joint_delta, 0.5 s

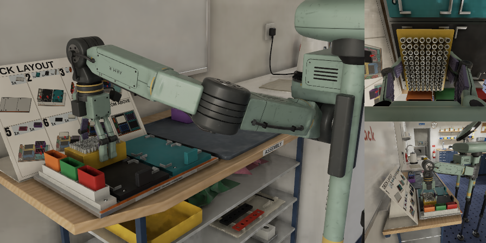R joints -89 105 79 81 76 103 95, 610 410 60, 0 -1 -100, -100 -1 0, 84. Torso joints 582. Base. Camera -168 905 403, 66 -69 -29, -73 -69 -2

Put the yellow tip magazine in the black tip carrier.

R499496503504503496499515
